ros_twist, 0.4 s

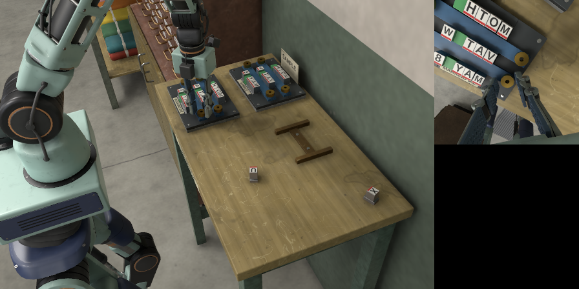R 389 197 914, -1 0 -100, 71 -70 -1, 34. Base. Camera 182 -706 1622, 19 71 -68, 94 -34 -9

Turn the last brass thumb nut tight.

twist: {linear: {x: 0.000, y: 0.001, z: -0.001}, angular: {x: 0.00, y: 0.00, z: -0.05}}
gripper: {position: 0.014}
cmd_vel: {linear: {x: 0.000, y: 0.000}, angular: {z: 0.000}}
